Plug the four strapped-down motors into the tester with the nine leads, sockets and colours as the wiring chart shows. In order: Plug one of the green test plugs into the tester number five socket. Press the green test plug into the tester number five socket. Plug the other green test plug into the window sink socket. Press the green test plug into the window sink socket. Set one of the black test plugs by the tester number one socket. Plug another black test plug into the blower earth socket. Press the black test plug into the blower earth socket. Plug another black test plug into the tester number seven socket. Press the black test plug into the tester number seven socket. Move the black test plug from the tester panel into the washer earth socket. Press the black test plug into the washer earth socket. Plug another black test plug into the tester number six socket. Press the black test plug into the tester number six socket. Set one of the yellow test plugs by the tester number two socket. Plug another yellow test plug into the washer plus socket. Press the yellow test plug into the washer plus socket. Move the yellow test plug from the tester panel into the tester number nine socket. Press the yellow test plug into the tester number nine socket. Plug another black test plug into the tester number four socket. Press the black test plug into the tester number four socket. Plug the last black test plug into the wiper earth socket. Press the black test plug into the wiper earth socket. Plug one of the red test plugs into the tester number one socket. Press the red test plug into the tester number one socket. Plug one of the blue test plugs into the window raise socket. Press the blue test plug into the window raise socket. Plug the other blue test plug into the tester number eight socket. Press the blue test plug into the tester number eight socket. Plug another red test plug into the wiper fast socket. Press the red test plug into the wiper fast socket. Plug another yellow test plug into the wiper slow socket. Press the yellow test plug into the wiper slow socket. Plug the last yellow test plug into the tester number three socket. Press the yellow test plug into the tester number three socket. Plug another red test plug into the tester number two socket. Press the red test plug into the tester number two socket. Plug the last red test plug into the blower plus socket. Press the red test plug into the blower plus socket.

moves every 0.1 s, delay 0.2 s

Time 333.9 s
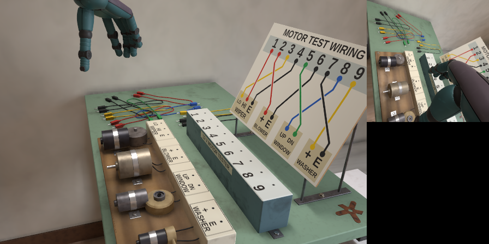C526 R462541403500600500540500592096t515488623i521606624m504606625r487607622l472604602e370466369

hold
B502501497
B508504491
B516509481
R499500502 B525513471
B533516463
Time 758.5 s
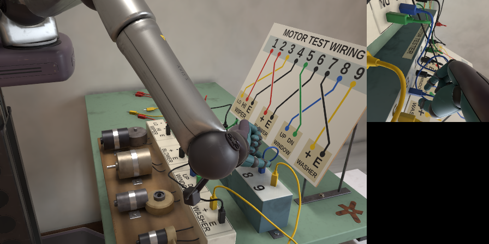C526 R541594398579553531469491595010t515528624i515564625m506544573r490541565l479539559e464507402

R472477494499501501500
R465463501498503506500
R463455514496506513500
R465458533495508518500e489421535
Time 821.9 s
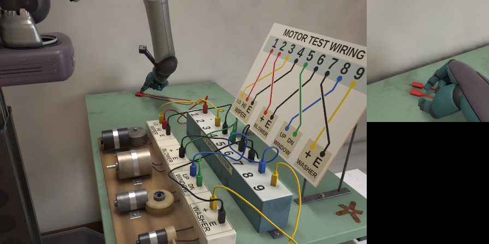C526 R460614564439576523534500594008t515530624i515564625m507543574r490540566l479539559e474493501

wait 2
R491501505500499501500
R484503511
R482509512500498501500
R487513508
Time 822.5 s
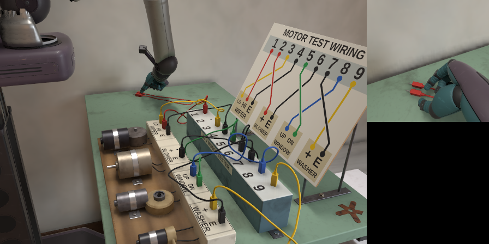C526 R459614564439576522534500594008t515530624i515564625m507543574r490540566l479539559e474494503

R493514503
R497512501
R499508498
R498505496
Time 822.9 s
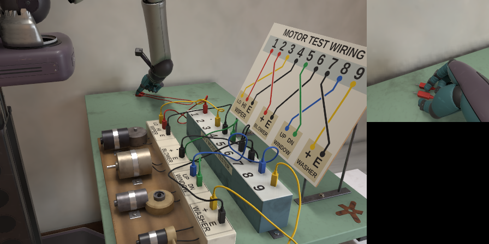C526 R455618567438575521532500595008t515530624i515564625m507543574r490540566l479539559e474498505

R498504495
R498504495
R498505495
R498506495
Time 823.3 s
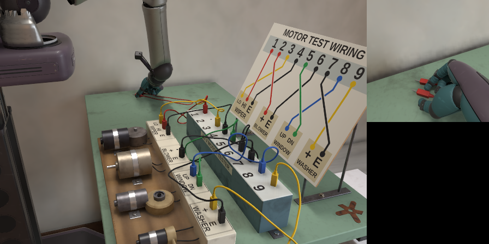C526 R454621566438575521532500595008t515530624i515564625m507543574r490540566l479539559e475500505

Rt499499500
hold
hold
Rt498503501i500494500
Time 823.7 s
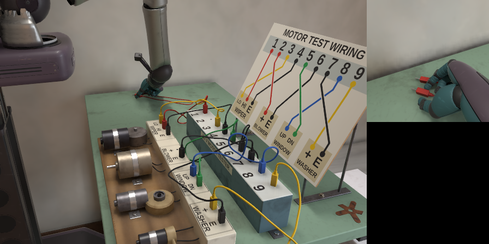C526 R454621566438575522532499595007t516531624i516564626m507543574r490540566l479539559e475500504

Rt498503500i500495500
R497505497499500500500t498504500i500494500
Rt498502499i500495499
Rt500518494i503480493m500500499r500500499l500500499
Rt502533484i506465482m500500497r500500497l500500497
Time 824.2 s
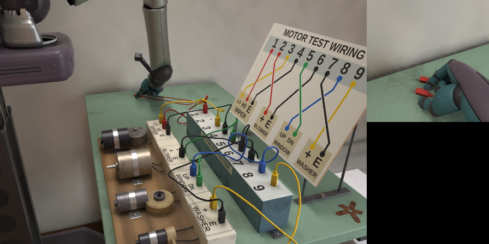C526 R455621566438575522533499594005t516533625i516563627m507543574r490540566l479539559e475500504

Rt505541476i509458473
R498504498i508460474m500500497r500500497
Rt504539477m500500497r500500497l501501498
Rm500500497l501501498
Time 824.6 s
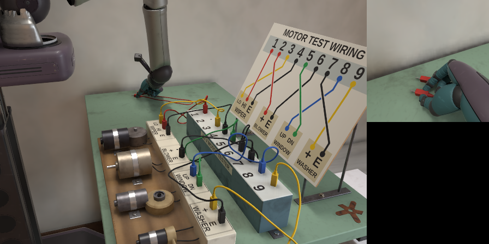C526 R454621566438575522533499595000t517538623i517558625m507544571r490540563l478539557e475501504

Rm500500497r500500497l501501498
Rt504537479i508461476m500500497r500501497l500500498
Rt504536480i508462477m500500497l500500498
R499495496499499499500t504535481i508463478m500500497r500501498l500500498
R501479494498498496500t503534482i507464479m500500497r500501498l500501498e495475495
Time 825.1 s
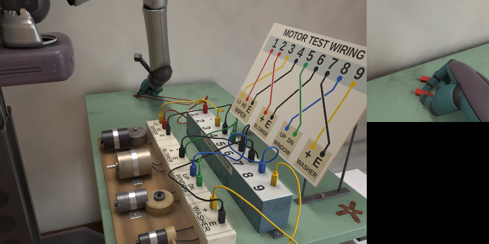C526 R454621566438575522533499595000t517538623i516558625m507544567r490541559l479540554e475501504

R504460489497497492500t503533483i507465480m500501498
R509445483496495486500t502527487i506471485m500501498r500501498
R512441475494493482500t502525488i505472486r500501499l500501499
R515442470494492480500t503528486i506469484
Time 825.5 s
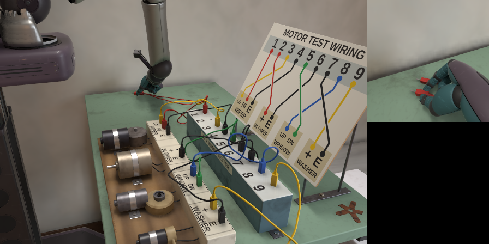C526 R455614564442579519530499595000t516538623i516558625m507544563r490542557l478541552e472488502

R518445465494491480500t504532484i507466481r500501499
R520448461495491479500t504533483i507465480
R522453457496491479500t504533482i507464479
R523458454496492479500
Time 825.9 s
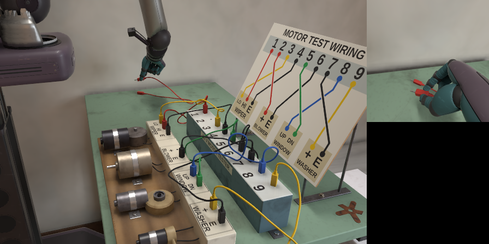C526 R462595553461591509521500598000t516538623i516558625m507545563r490543556l478542551e459464495

R525464451496492479500
R526469448497492479500
R527474446497491479500
R528479444498491479500
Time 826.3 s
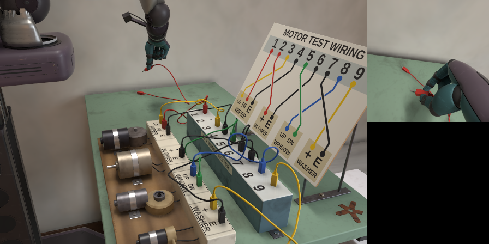C526 R471581538484599503512499599000t516538623i516558625m507545563r490543555l478542551e447450486

R529484443499491479500
R529488442499492479500t503530485i506467482
R529492440500492478500t503527488i506470485
R529495440500492478500t502519492i504478490m500501499r499501499l500500499
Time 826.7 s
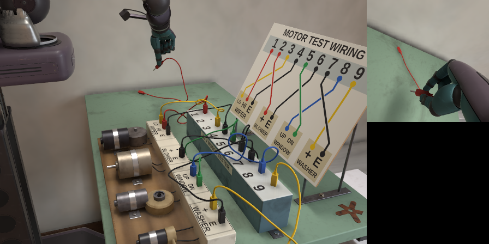C526 R482574519509600501501499600000t516538623i516558625m507545563r490543555l478542551e442444476

R529497440501492478500t501514495i503483493e507501471
R529499440501492478500t501514495i503483494r500501500
R529502439502492478500t501515495l501500501
R529506439502491478500t502517494i503482493m500499501r500500501
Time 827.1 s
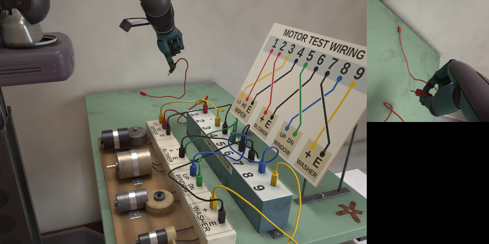C526 R493572499534594503492499600000t516537623i516558625m507546562r490543555l478542550e443444467

R528512440503491478500
R528518441503492478500
R525526445504492479500t502516494i502483493
R520535453504492479500
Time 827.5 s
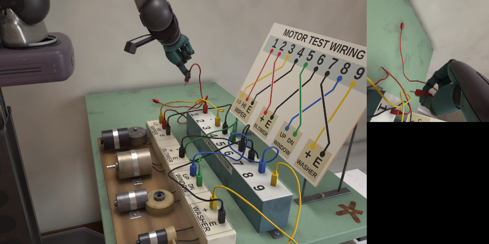C526 R504574479556582511482499598000t516537624i517558626m507545562r490543556l478542551e453451456

R515541466504493481500
R511542481504494483500
R511534495503495487500
R514521503502497492500
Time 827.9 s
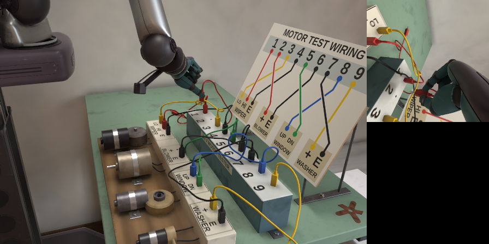C526 R513586464572566521473500596000t516537624i517558626m507545563r490543556l478542551e467467442

R514509505
R510502504
hold
hold
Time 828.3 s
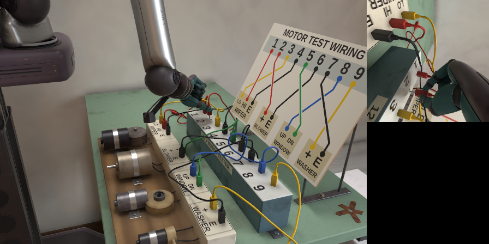C526 R517593465577559525469500595000t516537624i517558626m507545563r490543556l478542551e472474439

R499499500
hold
Rt503515494
hold
hold
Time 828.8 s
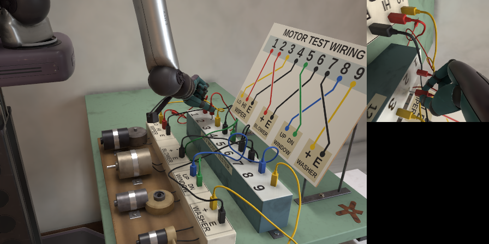C526 R518593465577559525469500595000t516537624i517558626m507545563r490543556l478542551e472474439

R498500501t503517494
Rt503518493i502482492
hold
hold
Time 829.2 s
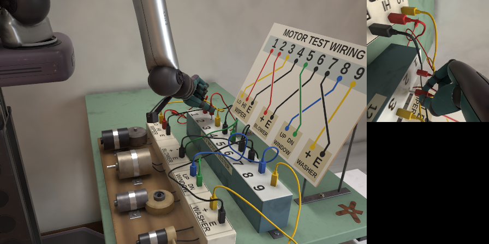C526 R518593465577559525469500595000t517537624i518558625m507545563r490543556l478542551e472474439

Rt503519493i501481492
hold
hold
hold
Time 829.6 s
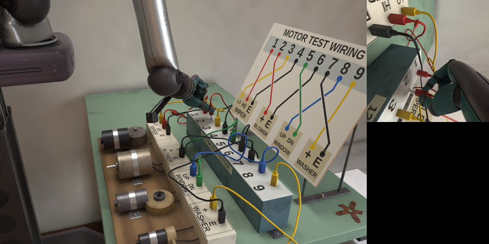C526 R518593465577559525469500595000t518537624i516558625m507545563r490543556l478542551e472474440

R501498502494500503500
R502497504490500506500
R502497505490500506500
R500500503
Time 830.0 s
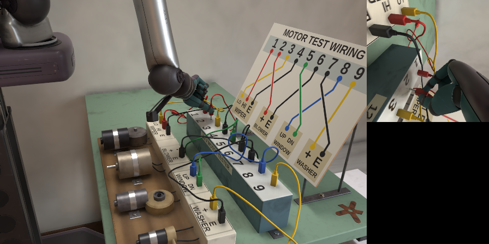C526 R518593466575562522469504595000t518537624i516558625m507545563r490543556l478542551e471472443

R499503501
R499505500t500519493i503482493
R499504500
hold
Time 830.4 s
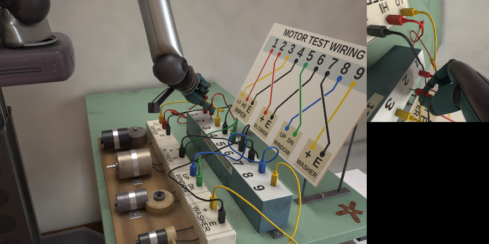C526 R518594466573566518469508595000t518537624i516558625m507545563r490543556l478542551e471471445

hold
Rt501517493
hold
hold
Rt501514495i503484494
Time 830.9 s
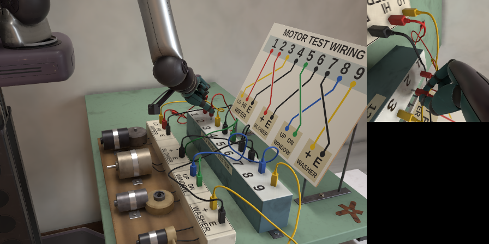C526 R518594466573566518469508595000t517537624i516559625m507545563r490543556l478542551e471471445

R499499499t500513495i502486495
R499500499t500512496i502487495
R499501498t500511496i502487496
R499502499i502488496
R499502499t500512496i502487496
R500503499t501514495i503484494
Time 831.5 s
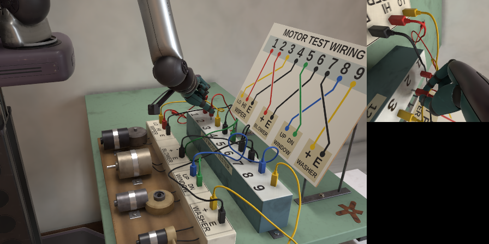C526 R518594466573566519469508595000t517537624i516559626m507545563r490543556l478542551e471471445

R500503499t501516494i503481493
R500504499t501518492i504479491
R499504500t501521491i504477490
Rt502523490i505475489
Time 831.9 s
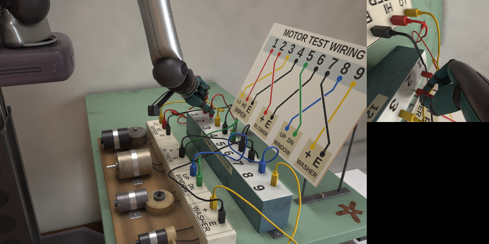C526 R518595466573566519469508595000t516537624i516559626m507545563r490543556l478542551e472472445

R499502499
hold
Ri505476489
hold
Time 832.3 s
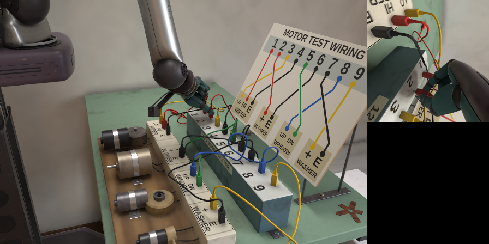C526 R518596466573566519469507595000t516538623i516559625m507545563r490543556l478542551e472473445

hold
R499500499t501512496i502487496
Rt500501500i500500501
Rt500498500i500502500
R500499500t500497500i500502499
R500494501i500501499
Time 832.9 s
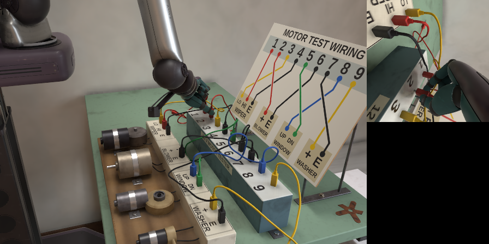C526 R518596466573566519469508595001t516537624i515561626m507545563r490543556l478542551e472472445

R501489502
R501487502
R502488502
R501492502t500499500m500500502r500499502l500499501
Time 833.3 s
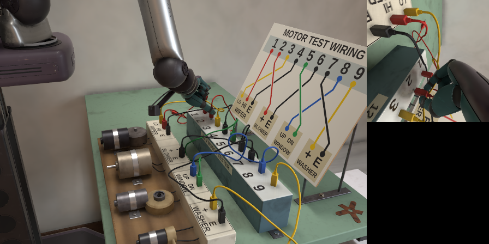C526 R519594466573566518469508595004t516534624i515562625m507545563r490543556l478542551e471470446

Rm500499505r500498503l501498503
Rt499498501m500499504r500498507l501498506
Rm499499507r500499504l500499504
hold
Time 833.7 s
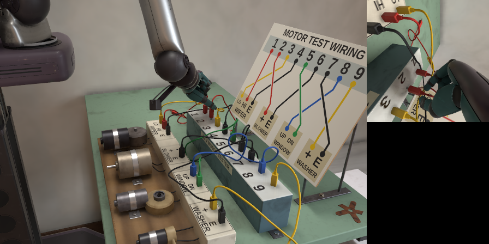C526 R519591467573566518469508595004t516534624i515562625m507544566r490542558l478541553e470469446

Rt500499500m499501504r500500502l500500502
Rt500505500i501495500m500500504r500499504l501499504
R499500500r500499504
Ri501495500
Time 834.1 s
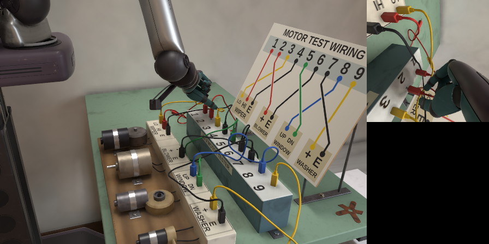C526 R519591467573566518469508595006t515532624i515562625m506544571r490541563l478540557e470469446

Rt500505500i500495500
Rt500505500i500495500
Rt500505500i500494500
Rt500506498i501494498l500500499
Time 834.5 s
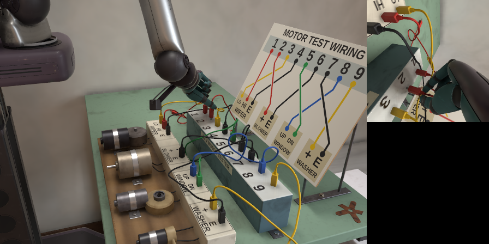C526 R519591467573566518469508595000t515538625i516556626m506543574r490540566l479539560e470469446

Rt501512496i502487496m500500498r500500498l500500498
Rt502518493i503482493m500500497r500500497l501500497
Rt502518494i503481493m500500497
Rt502518493m500500497r500500497l501501497
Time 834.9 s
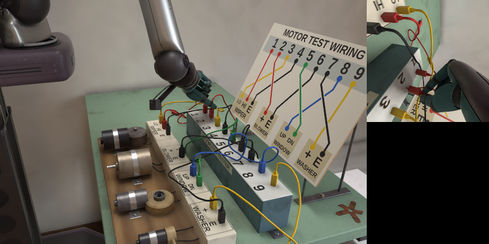C526 R519591467573566518469508595000t515539625i516555626m506543573r490540565l478539559e470469446

Rt502515495i503484494m500500497r500500497
R499502499t502513496i503486495m500500497l500500498
R499505499t502515495i503484494m500500497r500500497l500500498
R499507498t502517494i503482493m500500497l500500498
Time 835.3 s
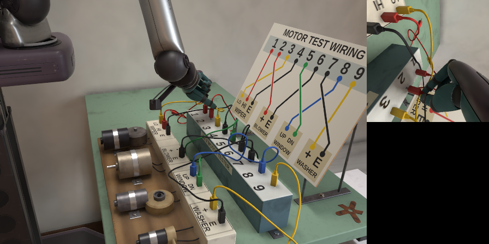C526 R519591467573566518469508595000t515540625i516554626m506543569r490540561l479540555e470469446

R499509498t502519493i502480492m500500497r500501497l500501498
R499510498t503520492i502480491m500500497l500501498
R499512497r500501498
R499512496i500482492m500501498r500501498l500501498
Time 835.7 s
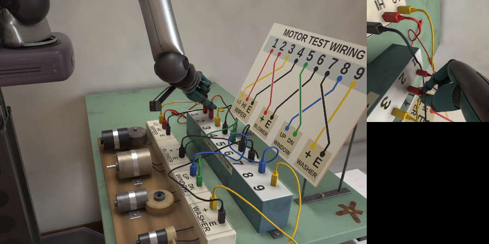C526 R519592467573565519469507595000t513540625i521552626m506543565r490541558l479540553e471470446

R498510498
R498510497
Rm500501499r499502499l500501500
R498510497
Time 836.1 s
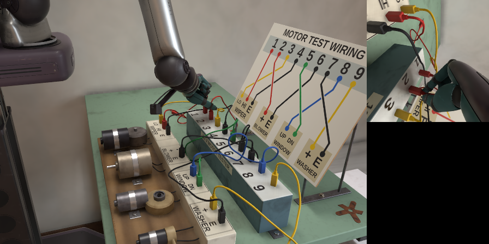C526 R520594467574565519469507595000t511542624i517553626m506544563r490542556l478541551e472472445

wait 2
R498506498t505515494i502484493m500500501r500500501l500499501
R499502499t505504498i501495497m500499505r500498504l501498503
R499499500t504492500i499507499m500498509r500498507l501498506
R499497500t505488501i499511500m500499506r500498508l501498507
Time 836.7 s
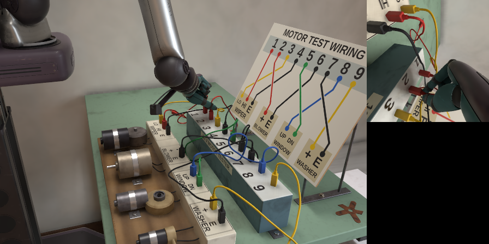C526 R520594467573565519469507595000t511542623i516553626m506545564r490543557l478541552e472471446

Rt504488501i498512500
Rm500500502r500499503
R498498500t500498500i500502500m500500502r500500502l500500501
R496497499m500500502
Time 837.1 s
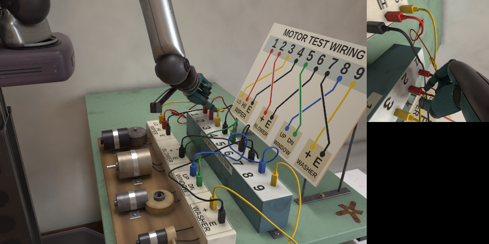C526 R520593467573566518469508595009t515530624i515564625m506544570r490540565l478539559e471470446

R485488495m500500502
R473478492500501501500m500500502
R470468493499505505500
R474464499497509511500
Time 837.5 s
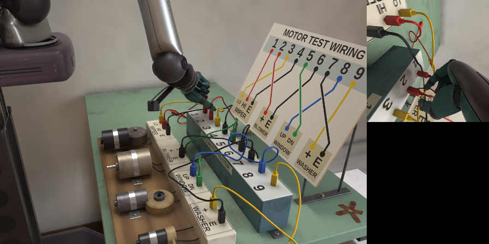C526 R516590466573566518469508595009t515530624i516564625m506543573r490541566l478539559e468467446

R482464510497512516500
R487468521497514519500
R490475530498515520500
R492482536499516520500
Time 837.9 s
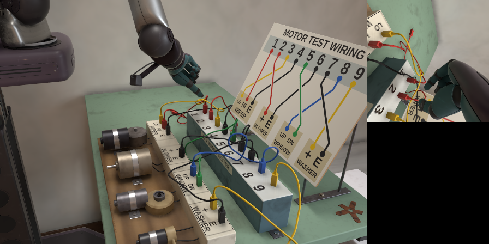C526 R508579467563577508480507598009t515530624i516564625m506544574r490541566l478539559e456453454

R492489539500516519500
R493493540500515519500
R493495540501515519500
R493496540502515519500
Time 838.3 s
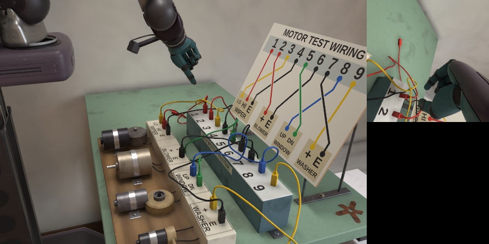C526 R505575480544590497497505600009t515530624i516564625m506544574r490541566l478539559e448447464

R492498540503516519500
R492501539504516519500
R493505538505516519500
R493510537506516518500
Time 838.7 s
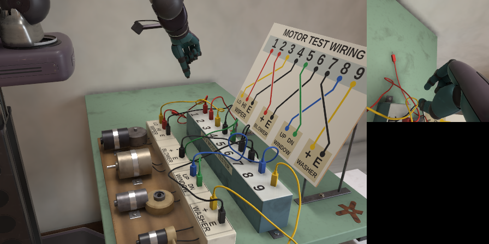C526 R502574493522597493514504599009t515530624i516564625m506544574r490541566l478539559e446446471

R494515534507516518500e518513512
R494520531507516518500
R496526525508515517500
R497532520508515517500
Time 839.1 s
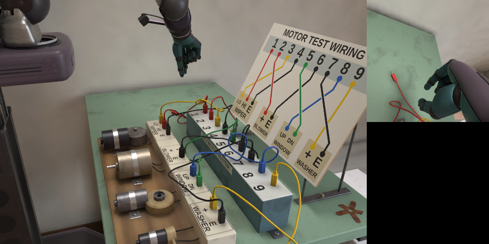C526 R499579506499600498532502595009t515530624i516564625m506544574r490541566l478539559e451450476

R498536515509516516500
R498538511510516516500
R499539507511516516500
R499539505512516515500
